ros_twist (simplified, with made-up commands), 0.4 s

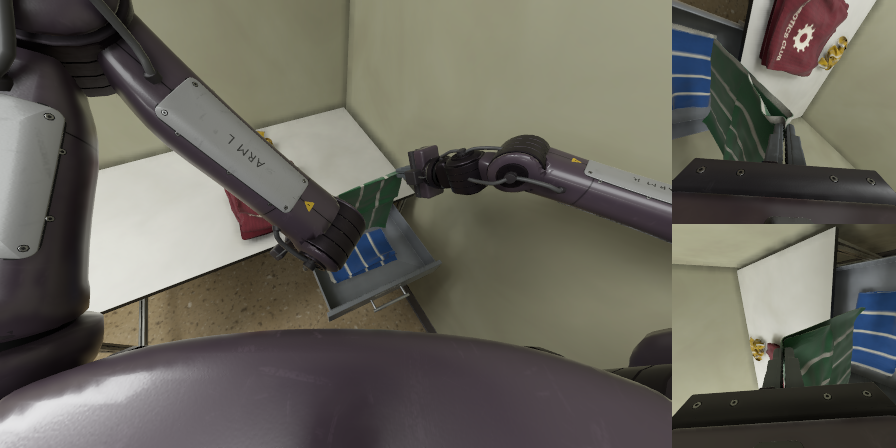R 571 -180 1126, 68 32 -66, -60 -29 -75, 3. L 460 52 1125, 78 7 -62, 48 56 67, 3. Base. Head 0 57. Camera 126 -2 1566, 54 0 -84, 0 -100 0

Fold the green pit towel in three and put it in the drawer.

right_twist: {linear: {x: -0.053, y: -0.046, z: -0.057}, angular: {x: -0.03, y: 0.08, z: 0.00}}
right_gripper: {position: 0.005}
left_twist: {linear: {x: -0.052, y: -0.044, z: -0.055}, angular: {x: -0.05, y: 0.11, z: -0.05}}
left_gripper: {position: 0.006}
cmd_vel: {linear: {x: 0.000, y: 0.000}, angular: {z: 0.000}}
head: {pan: 0.00, tilt: 0.00}
